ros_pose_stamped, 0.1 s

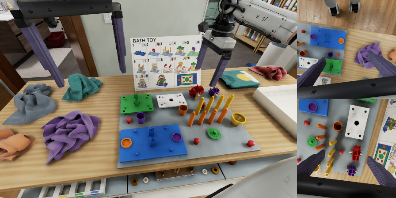R 503 -470 199, 0 5 -100, 97 -26 -1, 128. L 440 -25 355, 0 0 -100, 0 100 0, 128. Base. Head -24 43. Camera 146 -34 520, 67 -30 -68, -41 -91 0
right_pose: {position: {x: 0.5026, y: -0.4696, z: 0.1989}, orientation: {x: -0.792, y: -0.609, z: -0.014, w: 0.020}}
right_gripper: {position: 0.1280}
left_pose: {position: {x: 0.4397, y: -0.0251, z: 0.3551}, orientation: {x: 0.000, y: 1.000, z: 0.000, w: 0.000}}
left_gripper: {position: 0.1280}
base: {forward: 0.0000, left: 0.0000, turn_left: 0.000}
head: {pan: -0.421, tilt: 0.750}

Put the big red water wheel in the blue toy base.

right_pose: {position: {x: 0.5081, y: -0.4738, z: 0.2039}, orientation: {x: -0.801, y: -0.599, z: -0.003, w: 0.004}}
left_pose: {position: {x: 0.4397, y: -0.0250, z: 0.3547}, orientation: {x: 0.000, y: 1.000, z: 0.000, w: 0.000}}
head: {pan: -0.424, tilt: 0.750}
